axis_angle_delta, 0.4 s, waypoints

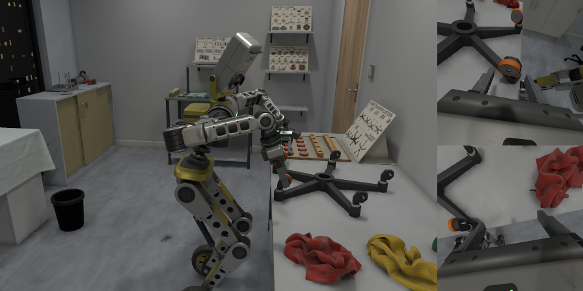R 318 -470 183, 38 0 -93, 0 -100 0, 110. L 333 54 95, -1 -86 -52, -100 1 0, 64. Base. Camera 238 -1546 634, -13 94 -31, 99 14 0

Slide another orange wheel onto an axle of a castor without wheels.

right position: 0.0 0.0 0.0
left position: 3.9 15.9 -0.1; rotation: 1.00 0.00 0.00 26.5
base: 0.0 0.0 0.0
